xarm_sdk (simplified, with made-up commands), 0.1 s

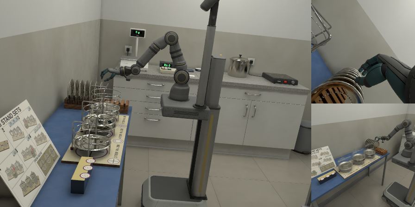R 573 36 1044, 66 -3 -75, 74 22 64, 15, tips 12 25 105, 18 53 105, 3 53 105. Base. Camera 329 2054 1511, -5 -96 -29, -99 3 10
arm.set_servo_cartesian([573.1, 36.3, 1044.5, 139.7, 9.7, 98.6])
arm.set_gripper_position(158)
arm.move_thumb(12.3, 25.2, 104.8)
arm.move_index(18.1, 52.7, 105.4)
arm.move_middle(3.0, 52.9, 104.9)
base.move(0.0, 0.0, 0.0)

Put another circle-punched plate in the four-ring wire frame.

arm.set_servo_cartesian([573.4, -1.7, 1026.8, 136.7, 1.7, 90.8])
arm.set_gripper_position(159)
arm.move_thumb(12.3, 25.4, 104.8)
arm.move_index(18.1, 52.5, 105.4)
arm.move_middle(3.0, 52.5, 104.9)
base.move(0.0, -0.1, 0.0)
